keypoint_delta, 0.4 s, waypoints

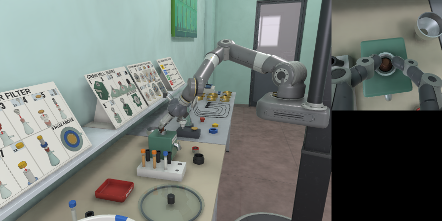R -21 422 1202, -57 77 29, 46 0 89, 17, tips 0 -22 176, 30 125 157, 0 19 178, -30 125 157. Camera 1397, -1 28 96, 100 2 0

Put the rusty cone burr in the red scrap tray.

R500507499508500516492500485t500504499i500500500m500495499r500500501
